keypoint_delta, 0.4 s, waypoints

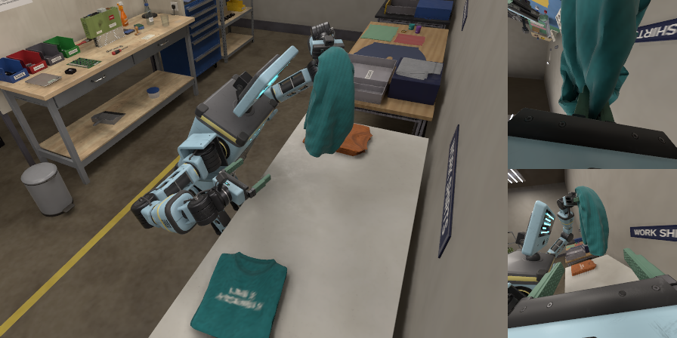R -27 707 843, 69 -9 72, 72 -1 -70, 110. L 255 502 1160, 6 18 -98, 100 1 6, 12. Base. Camera 2013, -2 64 77, 100 3 0

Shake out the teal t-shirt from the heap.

R500501499 L489587462494575529505576529 B500500500
